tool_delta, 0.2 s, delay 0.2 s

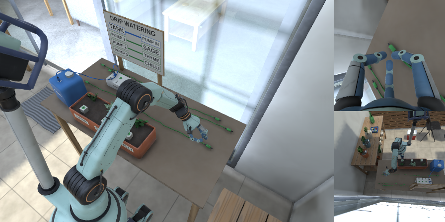R 196 1013 645, 61 70 -38, -59 72 37, 14, tips 0 -16 144, 12 7 143, -13 7 143. Base. Camera 1855, 0 77 64, 100 0 0

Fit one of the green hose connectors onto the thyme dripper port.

R501502532500499499489t500501500i498499500m502499500 B500500500
